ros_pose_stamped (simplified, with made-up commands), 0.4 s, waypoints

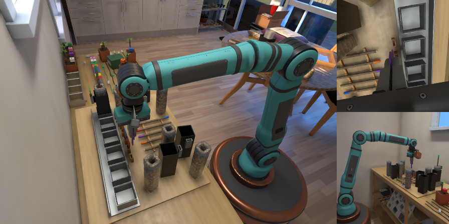R 761 154 951, 4 2 -100, 92 40 5, 2. Camera 696 626 1490, -9 -74 -67, -100 5 8
pose: {position: {x: 0.7612, y: 0.1536, z: 0.9510}, orientation: {x: 0.549, y: 0.836, z: 0.021, w: 0.013}}
gripper: {position: 0.0017}

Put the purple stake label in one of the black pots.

pose: {position: {x: 0.6845, y: 0.1567, z: 1.0418}, orientation: {x: 0.334, y: 0.942, z: 0.016, w: 0.008}}
gripper: {position: 0.0000}
